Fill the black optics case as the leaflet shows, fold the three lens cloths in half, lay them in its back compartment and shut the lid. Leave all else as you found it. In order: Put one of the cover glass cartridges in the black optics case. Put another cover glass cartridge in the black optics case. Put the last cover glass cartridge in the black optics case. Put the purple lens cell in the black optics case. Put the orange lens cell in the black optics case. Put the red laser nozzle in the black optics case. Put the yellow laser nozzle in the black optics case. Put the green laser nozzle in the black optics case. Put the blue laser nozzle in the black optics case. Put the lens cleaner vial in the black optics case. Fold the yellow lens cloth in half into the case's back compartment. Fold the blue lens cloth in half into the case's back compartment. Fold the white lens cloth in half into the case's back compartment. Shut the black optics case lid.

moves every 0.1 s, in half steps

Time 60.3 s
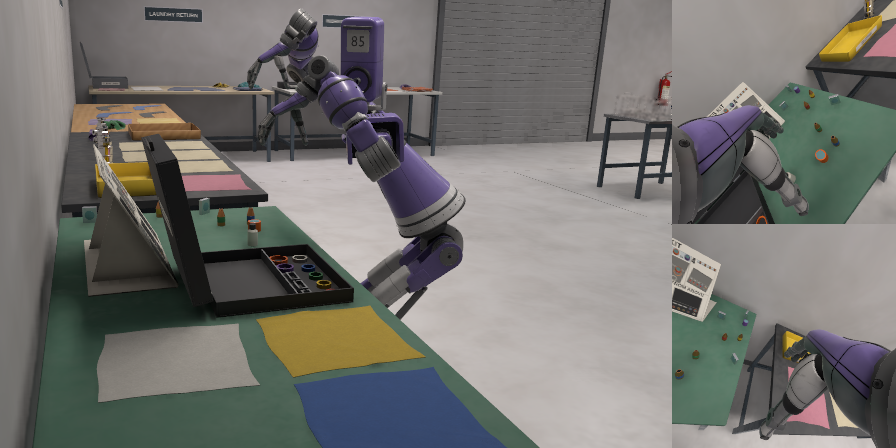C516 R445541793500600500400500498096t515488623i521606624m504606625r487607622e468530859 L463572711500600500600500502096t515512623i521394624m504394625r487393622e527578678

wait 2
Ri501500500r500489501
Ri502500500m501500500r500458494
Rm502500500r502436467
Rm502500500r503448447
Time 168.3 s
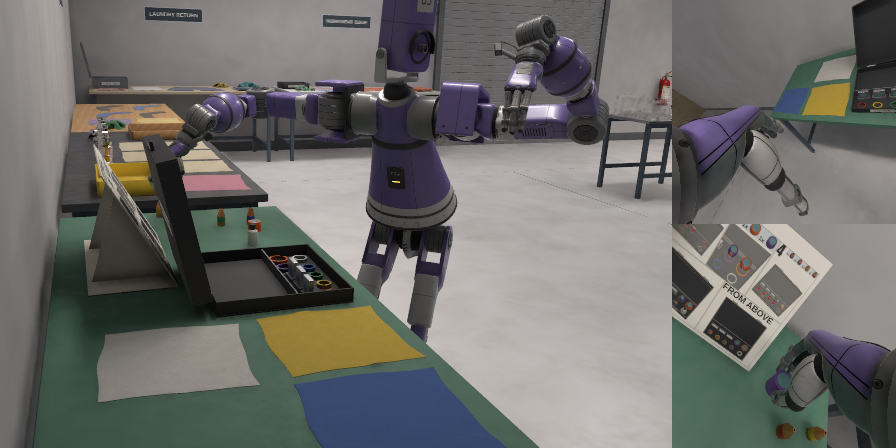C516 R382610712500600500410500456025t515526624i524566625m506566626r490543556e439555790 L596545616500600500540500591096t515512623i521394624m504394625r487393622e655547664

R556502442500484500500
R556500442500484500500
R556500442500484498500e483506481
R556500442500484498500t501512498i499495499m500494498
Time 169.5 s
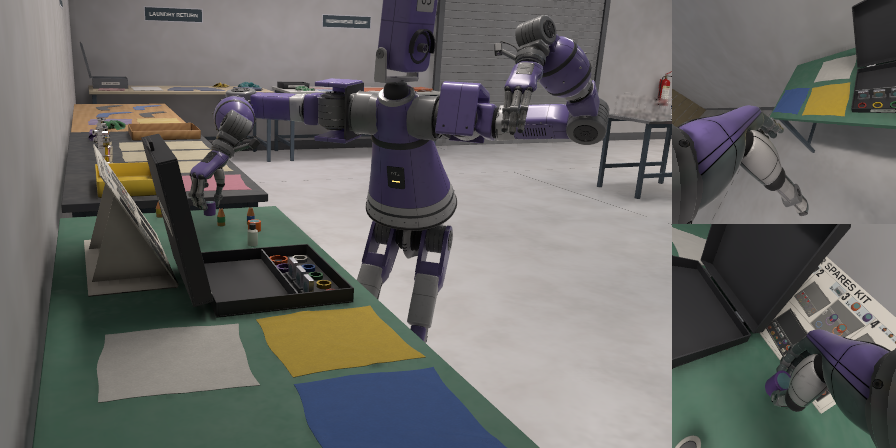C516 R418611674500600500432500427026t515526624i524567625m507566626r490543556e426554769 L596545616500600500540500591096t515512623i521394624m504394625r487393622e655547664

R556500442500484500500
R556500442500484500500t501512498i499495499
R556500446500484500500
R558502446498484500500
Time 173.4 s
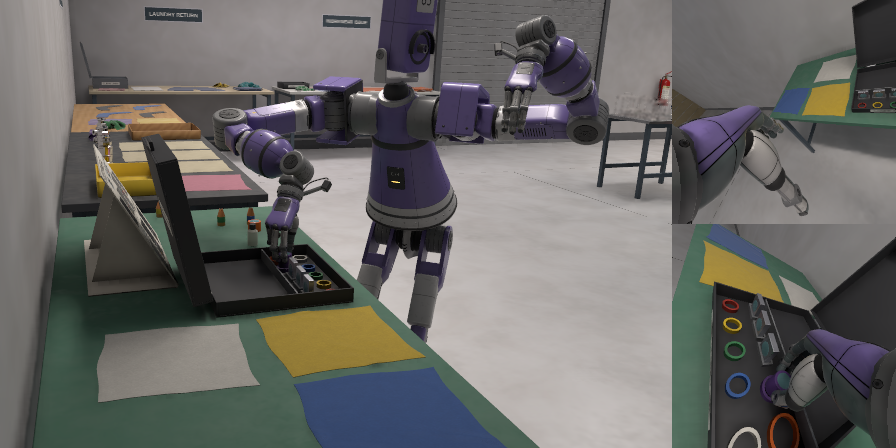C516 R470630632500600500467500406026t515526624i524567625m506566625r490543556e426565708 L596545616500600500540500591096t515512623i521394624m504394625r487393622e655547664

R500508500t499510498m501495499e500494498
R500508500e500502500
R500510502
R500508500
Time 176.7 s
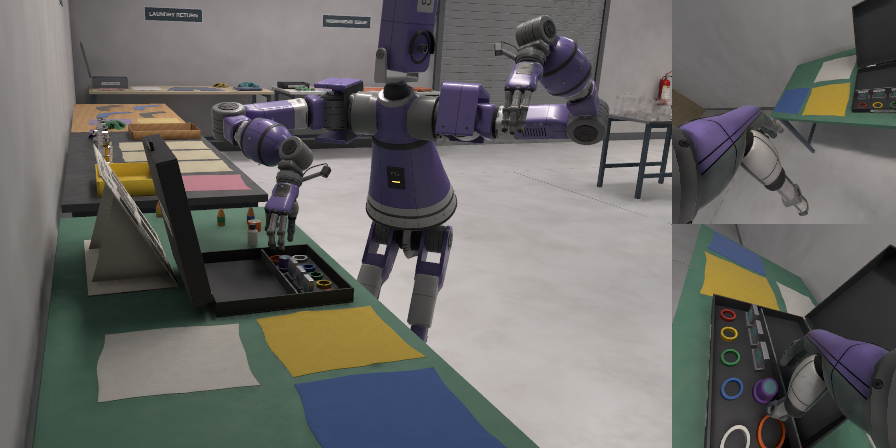C516 R469620634500600500468500405061t515510624i524583625m506589625r490540566e425561710 L596545616500600500540500591096t515512623i521394624m504394625r487393622e655547664

R476466543500490500500m500493500
R468484559500486500500e477482579
R464496567500484500500e479486593
R463500573502482498500
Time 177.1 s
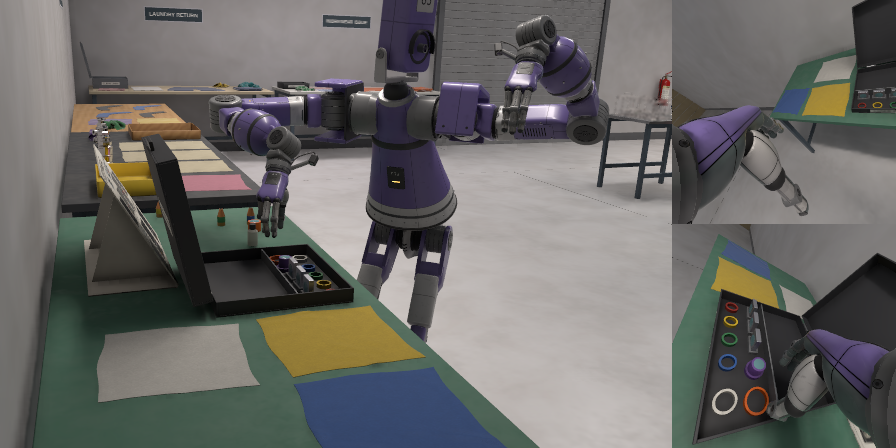C516 R462617646500600500479500402058t515510624i524583625m506584625r490540566e420557726 L596545616500600500540500591096t515512623i521394624m504394625r487393622e655547664

R463500573502482498500
R463500571500482500500
R461500571500482500500
R463500571500482500500
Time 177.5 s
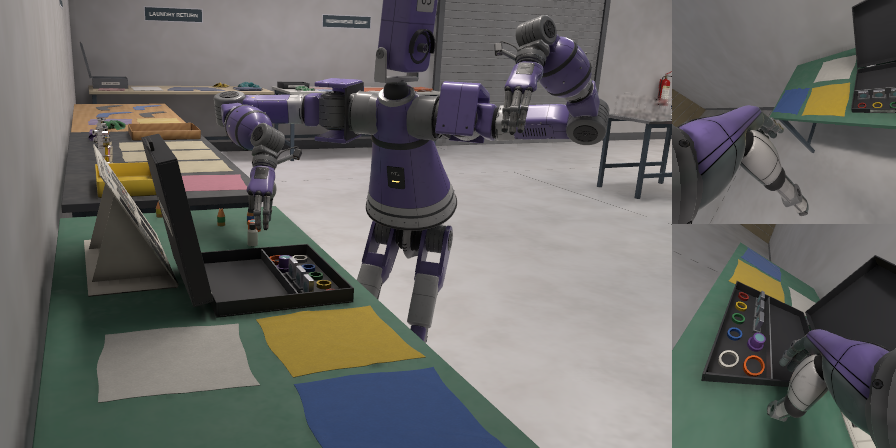C516 R454617662500600500492500400058t515510624i524583625m506584625r490540566e420556749 L596545616500600500540500591096t515512623i521394624m504394625r487393622e655547664

R461500571500482500500
R463500573502482500500
R463502571502484500500
R467502571500484500500e539500589
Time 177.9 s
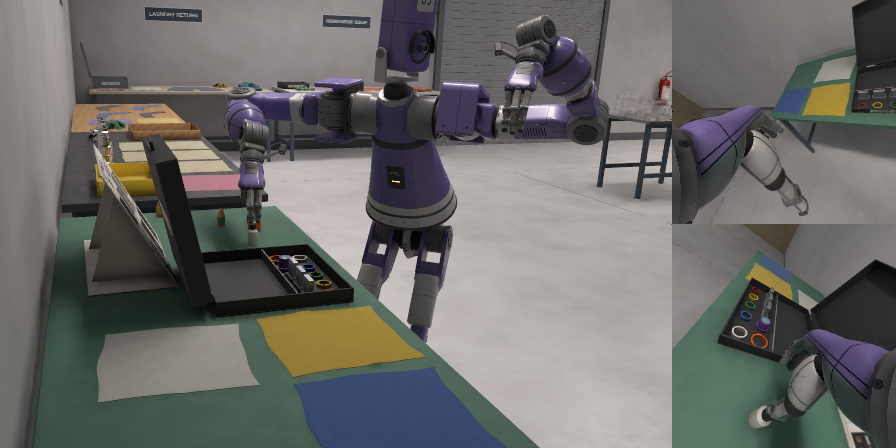C516 R446617677500600500505500400058t515510624i524583625m506584625r490540566e426555770 L596545616500600500540500591096t515512623i521394624m504394625r487393622e655547664

R471502575500486500500
R481502577500488500500
R489502580502490500500
R493504580502490500500e561496572
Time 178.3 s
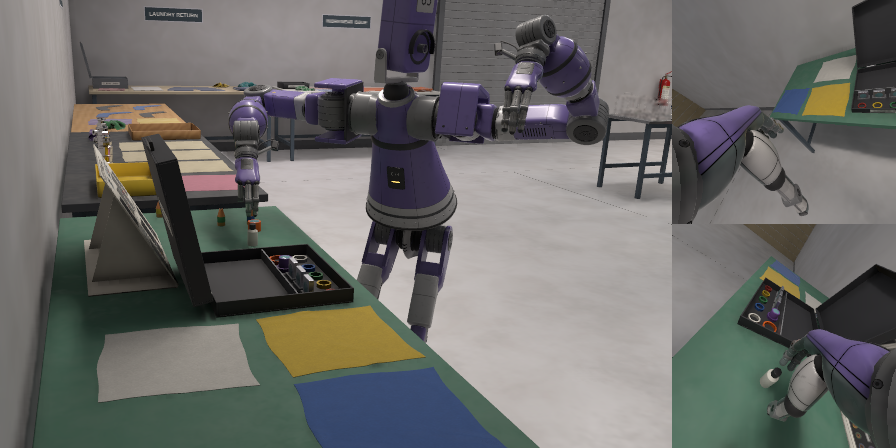C516 R443617694500600500513500401058t515510624i524583625m506584625r490540566e438554788 L596545616500600500540500591096t515512623i521394624m504394625r487393622e655547664

R493504580502492500500
R493504582500492500500
R495504582502490500500
R495508574502492500500e564500546
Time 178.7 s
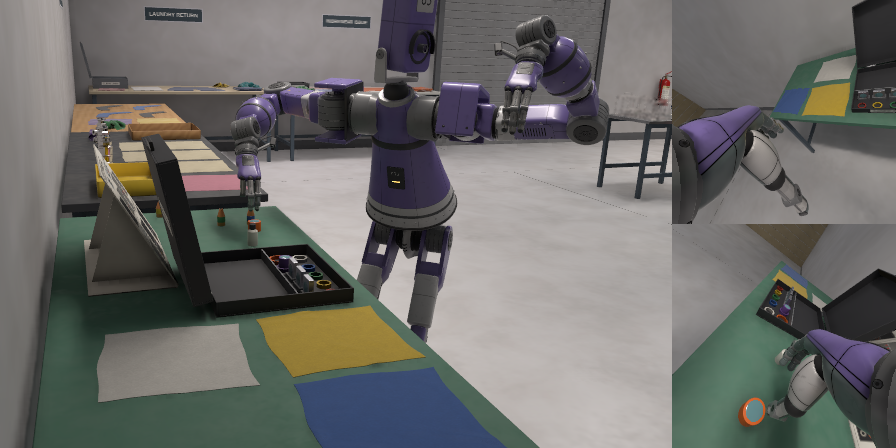C516 R441618712500600500519500402058t515510624i524583625m506584625r490540566e452552802 L596545616500600500540500591096t515512623i521394624m504394625r487393622e655547664

R496520554502494500500
R497530532
R499532514
R500526504
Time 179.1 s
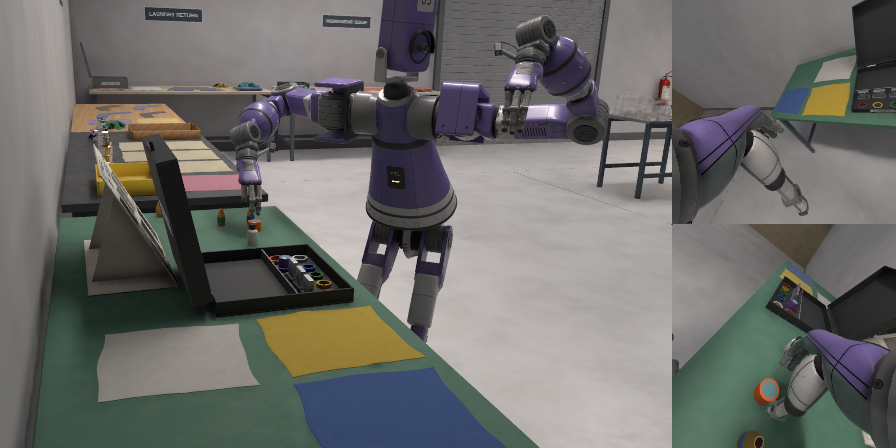C516 R441624718500600500521500402058t515510624i524583625m506584625r490540566e458553806 L596545616500600500540500591096t515512623i521394624m504394625r487393622e655547664

R500514500
hold
hold
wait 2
R500504500
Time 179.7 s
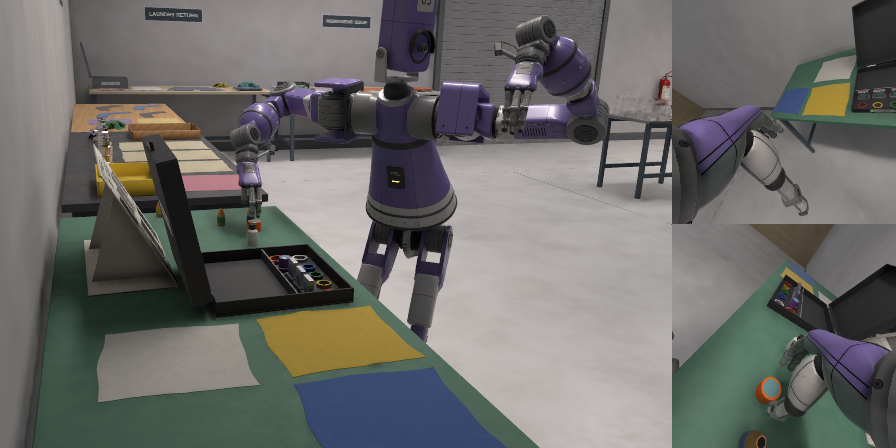C516 R441625718500600501521501402058t515510624i524583625m506584625r490540566e458553806 L596545616500600500540500591096t515512623i521394624m504394625r487393622e655547664

R500508500
R500514500498500500500
R502518500
R502524502
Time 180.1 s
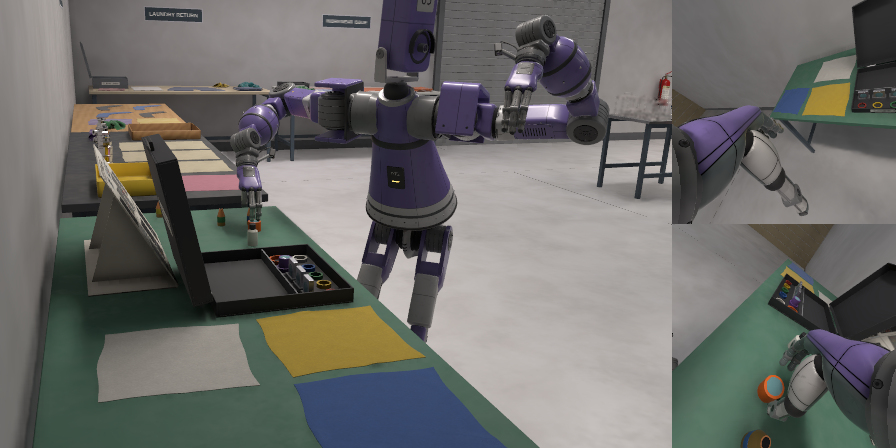C516 R441628718500600500521500402058t515510624i524583625m506584625r490540566e457553805 L596545616500600500540500591096t515512623i521394624m504394625r487393622e655547664

R502526502
R502524500500498498500e494512496
R500520500
R500516500500500500500
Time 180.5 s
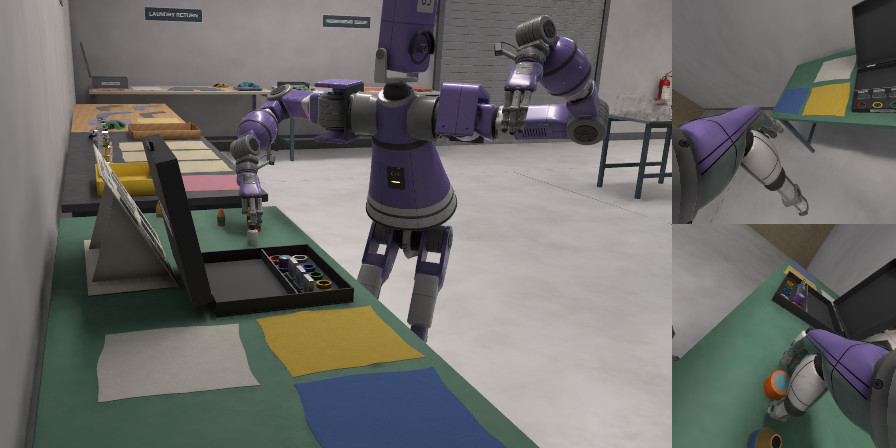C516 R441633718501600500522500402058t515510624i524583625m506584625r490540566e456555804 L596545616500600500540500591096t515512623i521394624m504394625r487393622e655547664

R500510500
R500506500
hold
hold
Rt500502500i500497500m500497500
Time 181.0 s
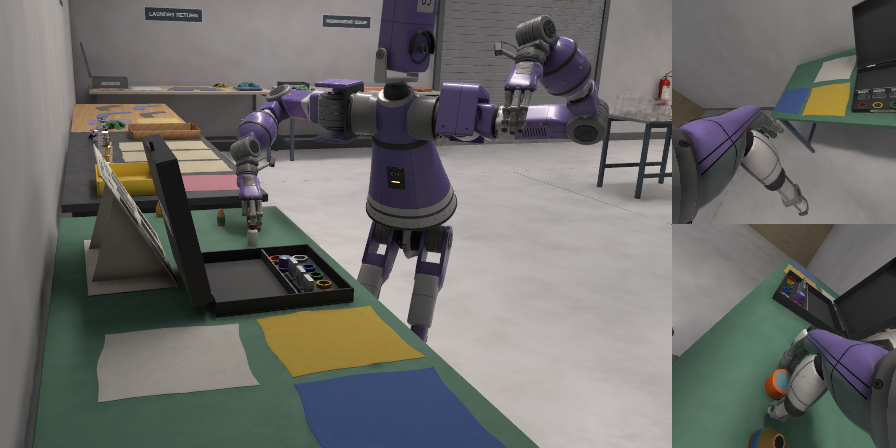C516 R441634718500600500522500402058t515510624i524583625m506584625r490540566e455555804 L596545616500600500540500591096t515512623i521394624m504394625r487393622e655547664

Rt500505500i500495500m500495500
Ri500495500m500495500
Rt500504500i500495500m500495500
Rt500504500i500495500m500495500
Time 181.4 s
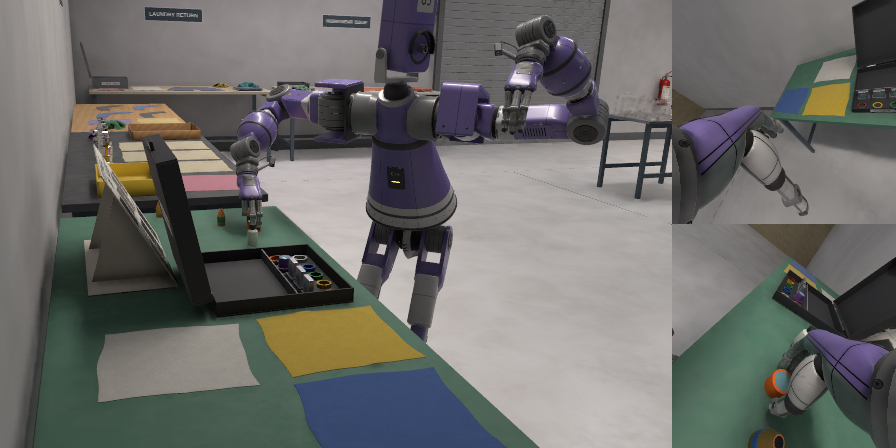C516 R441634718500600500522500402048t515515624i524577625m506577625r490540566e455555804 L596545616500600500540500591096t515512623i521394624m504394625r487393622e655547664

Rt500504500i500495500m500495500
Rt500504500i500495500m500495500
Rt500504500i500496500m500495500
Rt500504500i500496500m500495500
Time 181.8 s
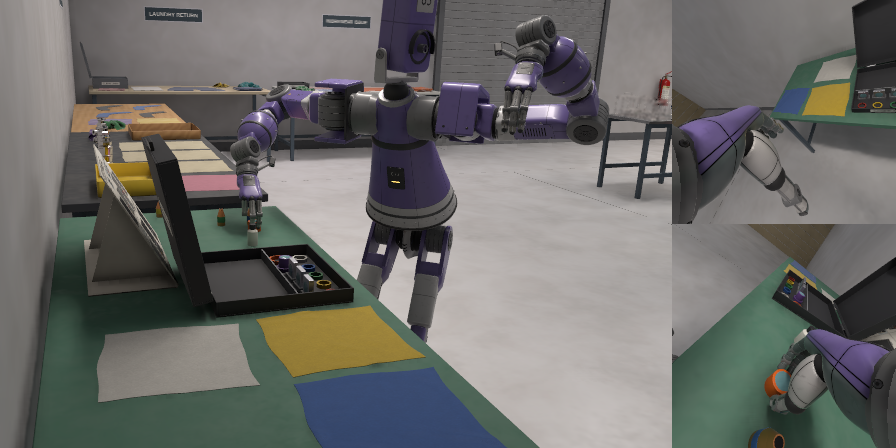C516 R441634718500600500522500402037t515520624i524571625m506571625r490540566e455555804 L596545616500600500540500591096t515512623i521394624m504394625r487393622e655547664

Rt500504500i500496500m500495500
Rt500505500i500496500m500495500
Rt500501500i499500500m500499500
Rt500507499i500498500m500497499r500500499
Rt501512498i499496499m500495498r500500497
Rt501515496i500493498m500493497
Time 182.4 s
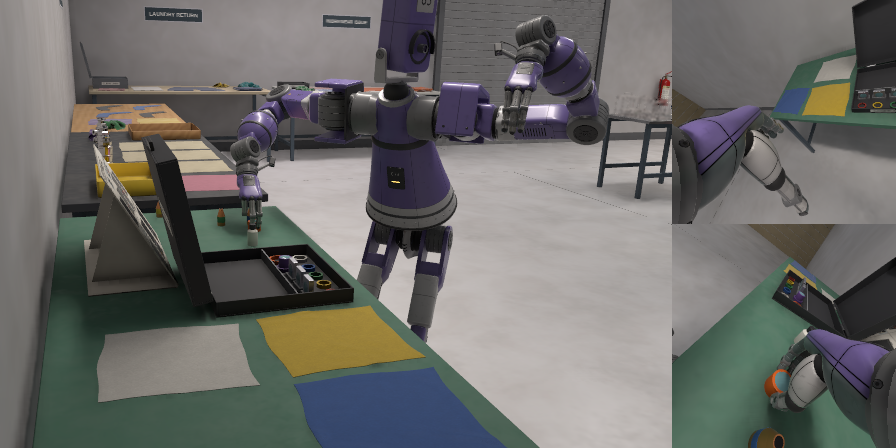C516 R441634718500600500522500402032t515522625i524569625m506569626r490540564e455555804 L596545616500600500540500591096t515512623i521394624m504394625r487393622e655547664

Rr500500497
Rt501515496i499492498m500491497r500500497
hold
Rr500500497
hold
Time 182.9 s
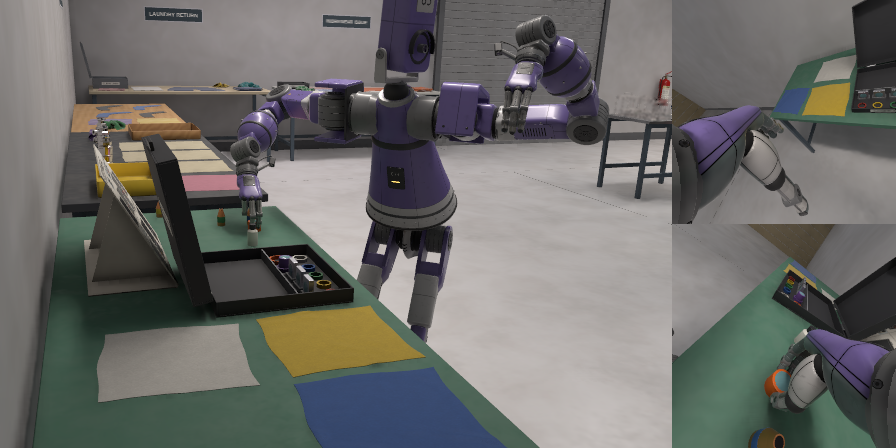C516 R441634718500600500522500402031t516523624i524569625m506568625r490540560e455555804 L596545616500600500540500591096t515512623i521394624m504394625r487393622e655547664

Rr500501497
hold
hold
Rr500501498
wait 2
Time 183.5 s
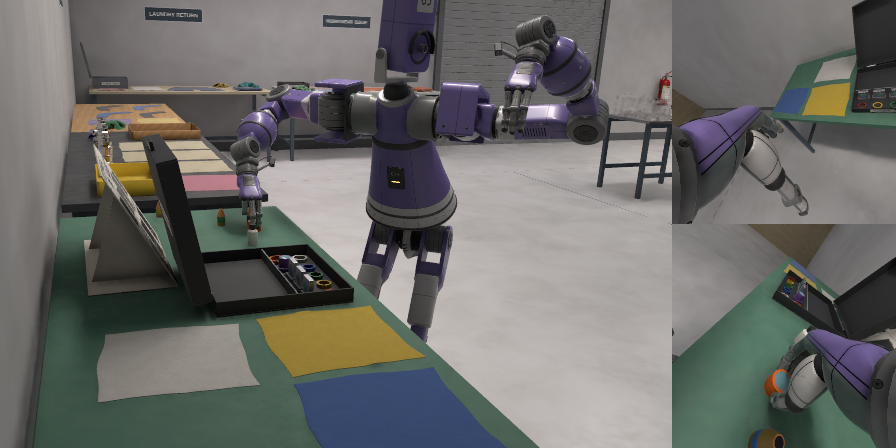C516 R441634718500600500522500402031t516523624i524569625m506568625r490542556e455555804 L596545616500600500540500591096t515512623i521394624m504394625r487393622e655547664

R500488500r500501499
R500476500
R502460502
R502448500
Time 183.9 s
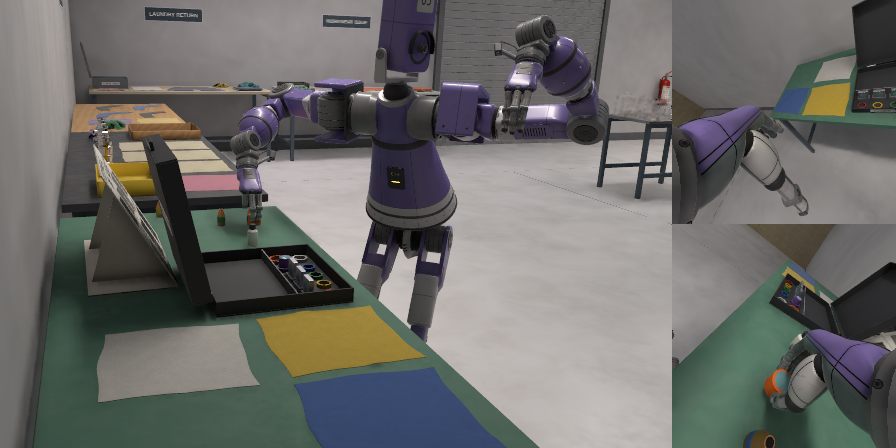C516 R441628718500600500522500402031t516523624i524569625m506568625r490543555e457554805 L596545616500600500540500591096t515512623i521394624m504394625r487393622e655547664

R502438494e514492509
R501436486500502500500e506496502
R505450466500504500500e484494491
R510470446500504500500e457492474
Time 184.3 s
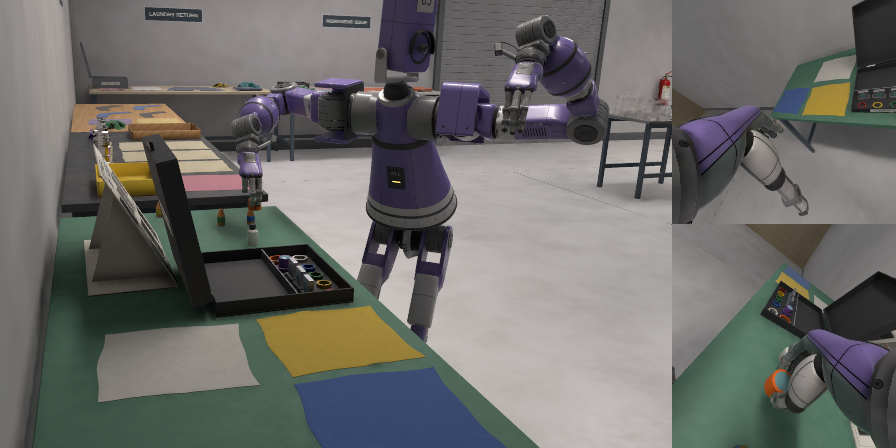C516 R442616713500600500520500402031t516523624i524569625m506568625r490543555e457552805 L596545617500600500540500591096t515512623i521394624m504394625r487393622e655547664

R514484431500506500500e440498458
R515492423500508500500e432502448
R517496417500508500500e426506435
R517498417500508500500e427510429
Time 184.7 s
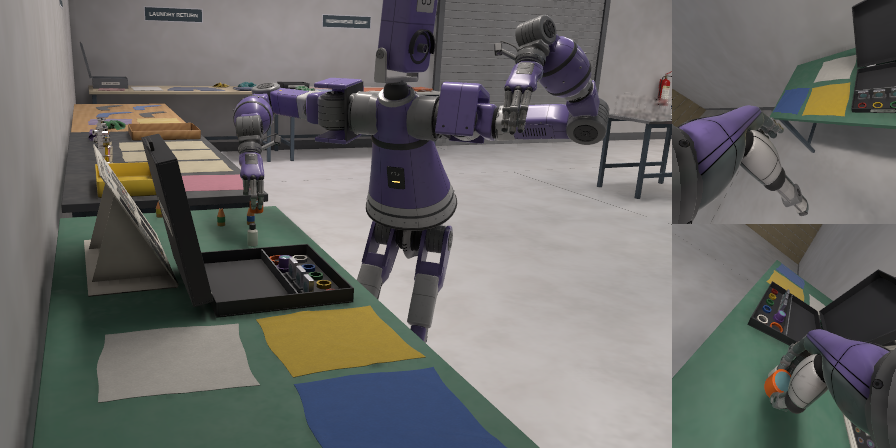C516 R446615696500600501515501401031t516523624i524569625m506568625r490543555e443552794 L596545616500600500540500591096t515512623i521394624m504394625r487393622e655547664

R517498417498508500500e433510422
R517496419498508500500e441512420
R521498421500508500500e443510412
R525500423500508500500
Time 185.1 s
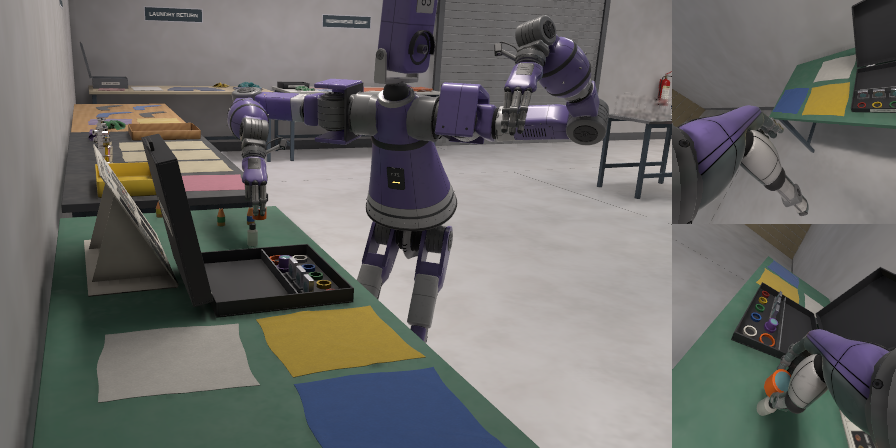C516 R450614679500600501509501400031t516523624i524569625m506568625r490543555e430555777 L596545616500600500540500591096t515512623i521394624m504394625r487393622e655547664

R531502423498510502500
R535508425498510500500
R537506425498510500500
R535506427500510500500
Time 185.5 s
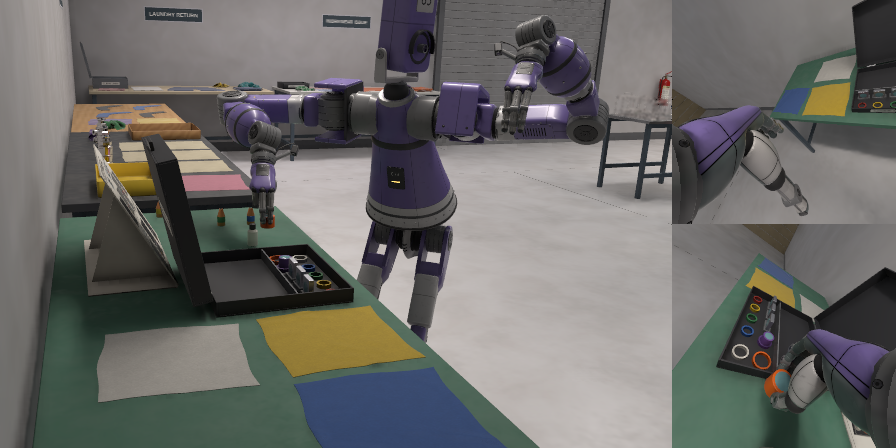C516 R457616663500600500502500400031t516523624i524569625m506568625r490543555e421556756 L596545616500600500540500591096t515512623i521394624m504394625r487393622e655547664

R535506427500512500500
R535508429498510500500e494504398
R532518439498508500500e501508412
R522532453500506500500
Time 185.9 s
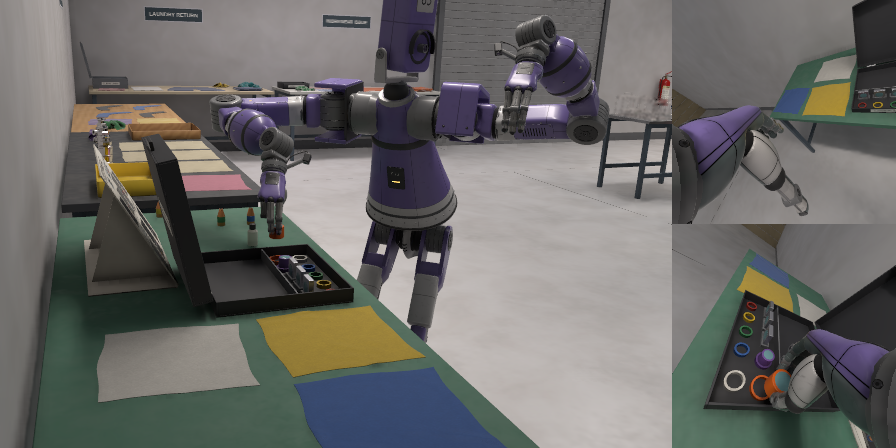C516 R464619649500600500495500400031t516523624i524569625m506568625r490543555e420558735 L596545616500600500540500591096t515512623i521394624m504394625r487393622e655547664

R513546474500504500500
R506548492
R502544500
R500532502
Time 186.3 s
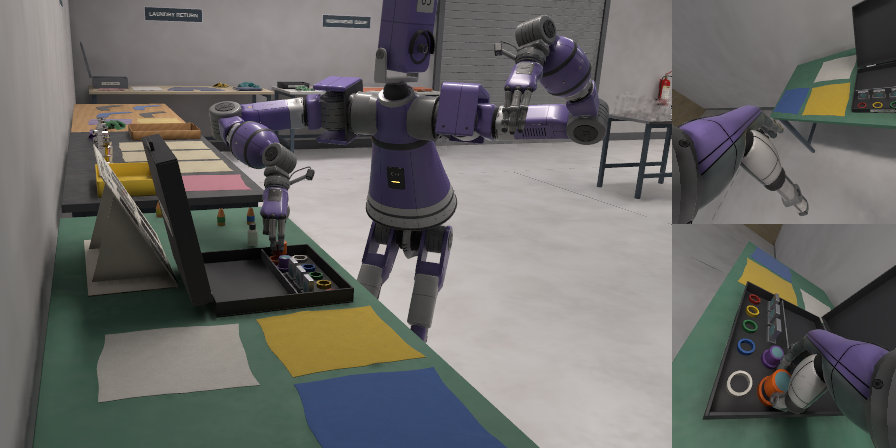C516 R465628647500600500494500400031t516523624i524569625m506568625r490543555e420562729 L596545616500600500540500591096t515512623i521394624m504394625r487393622e655547664

R500516500
Rt500515497
hold
hold
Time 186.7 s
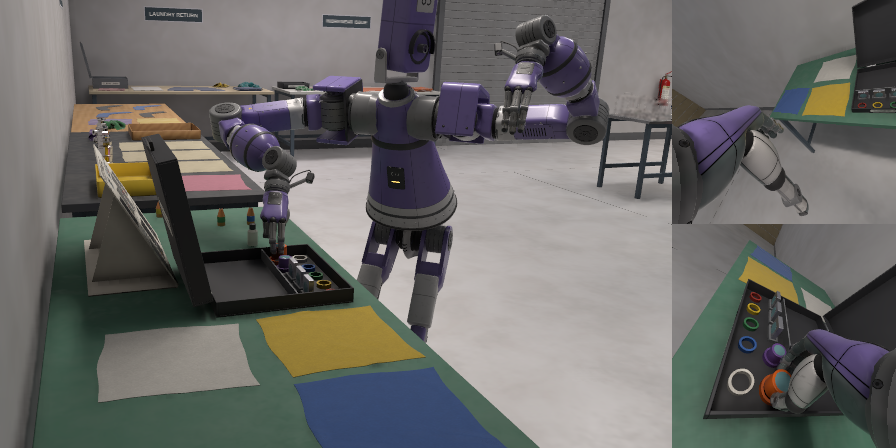C516 R465630647500600500494500400031t515522624i524568625m506568625r490543555e421563729 L596545616500600500540500591096t515512623i521394624m504394625r487393622e655547664

hold
R498500500
R498502500
hold
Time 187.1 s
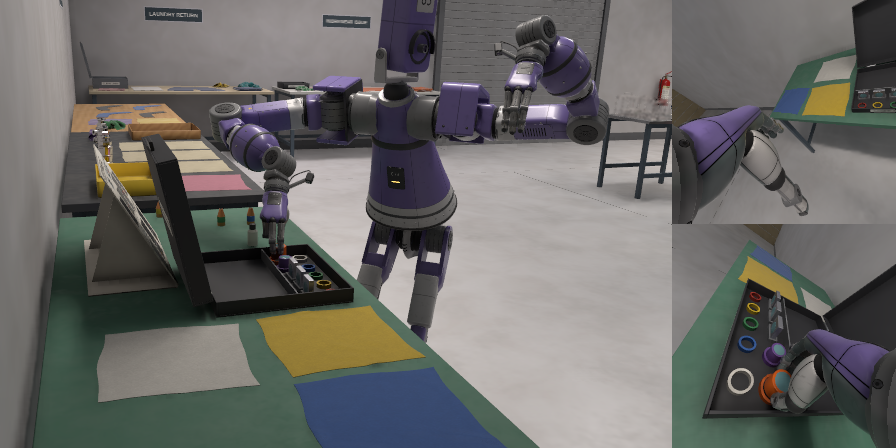C516 R465630647500600500494500400031t515522624i524568625m506568625r490543555e421564729 L596545616500600500540500591096t515512623i521394624m504394625r487393622e655547664

R498502498
R498502498
R500502498
hold
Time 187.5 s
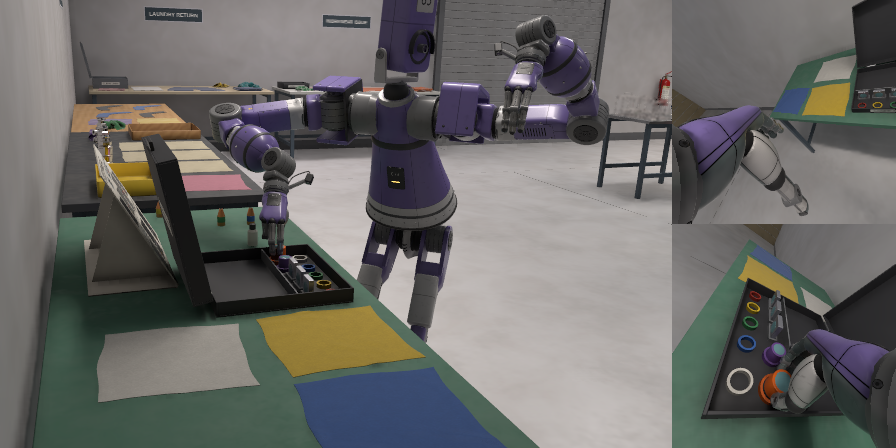C516 R465630646500600500494500400031t515522624i524568625m506568625r490543555e421564729 L596545616500600500540500591096t515512623i521394624m504394625r487393622e655547664

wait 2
R500500500
hold
R500502500
R500506500
R500508500
R500508500
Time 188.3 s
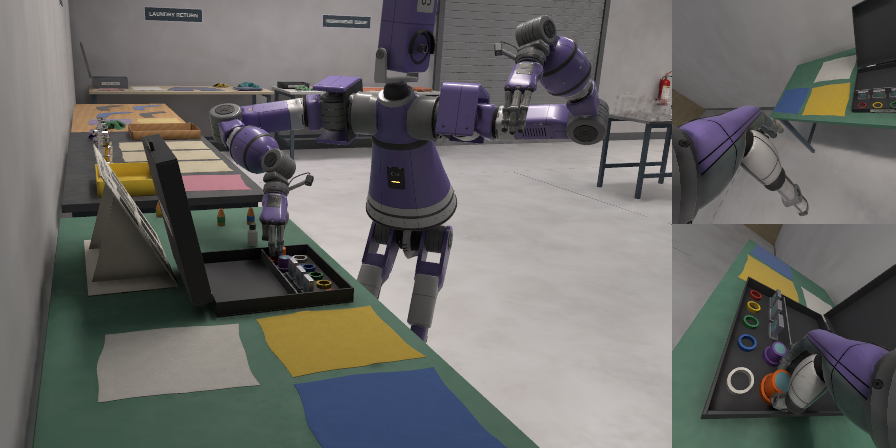C516 R465631646500600500494500400031t515522624i524568625m506568625r490543555e421564728 L596545616500600500540500591096t515512623i521394624m504394625r487393622e655547664

R500508500
R500508500
R500508500
R500508500
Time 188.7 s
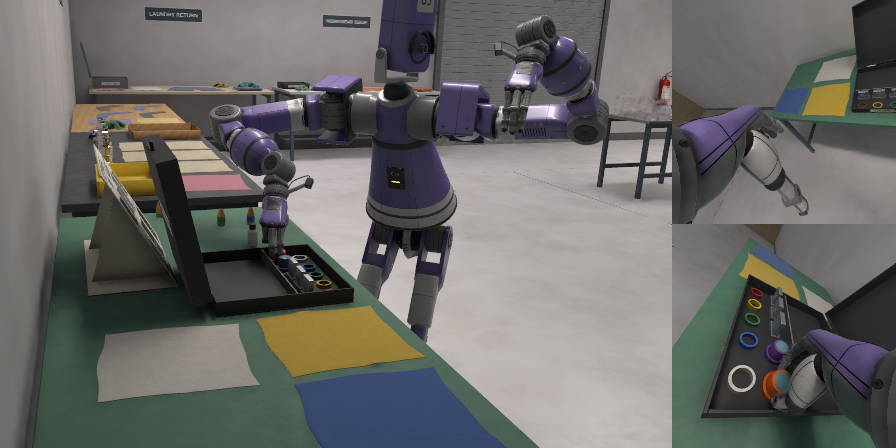C516 R465633646500600500494500400031t515522624i524568625m506568625r490543555e421565728 L596545616500600500540500591096t515512623i521394624m504394625r487393622e655547664

R500500500
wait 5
Rt502514497i500494499m500493498
Rt501506499i500497500m500497499
Rt500499500i500501500m500501500
hold
Rt500498500i499502500m500502500
R500500502t500498500i500502500m500502500
Rt500496500i500504500m500504500
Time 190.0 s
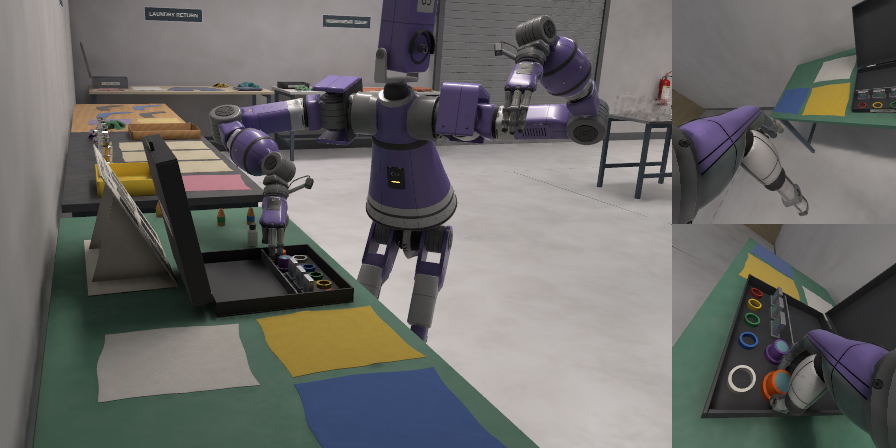C516 R465633646500600500494500400035t515520624i523570625m506570625r490543555e421565728 L596545616500600500540500591096t515512623i521394624m504394625r487393622e655547664

hold
Rt499495500
Rt499494500
hold
Rt499493500
hold
Rt499493500
Rt499492500
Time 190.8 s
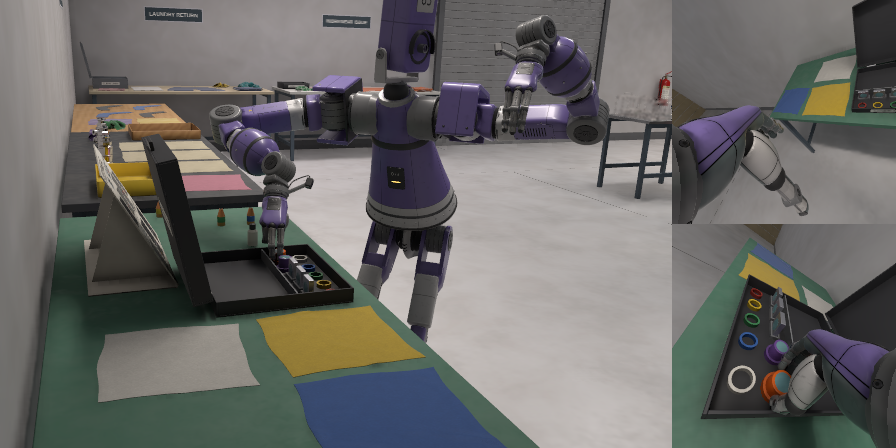C516 R465633646500600500494500400040t515518624i524574625m506573625r490543555e421565728 L596545616500600500540500591096t515512623i521394624m504394625r487393622e655547664

hold
R500502504t499492500
Rt498491500
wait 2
R500490504t498490501
R500478506
R498462504
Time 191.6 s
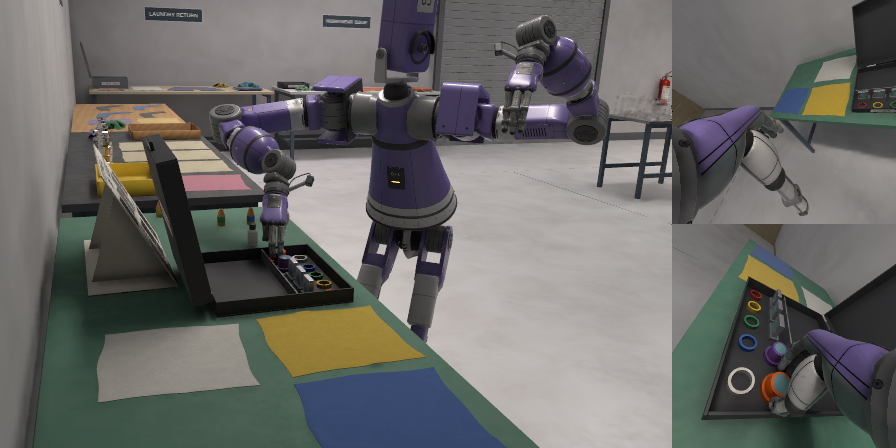C516 R465631646500600500494500400042t515516624i524574625m506573625r490543555e421564729 L596545616500600500540500591096t515512623i521394624m504394625r487393622e655547664

R498448504
R492440506500502500500t499496500r500500501
R486442512500504500500t501506500i500501500m500502500r500498505
R475458525500506500500t501508500r500498507
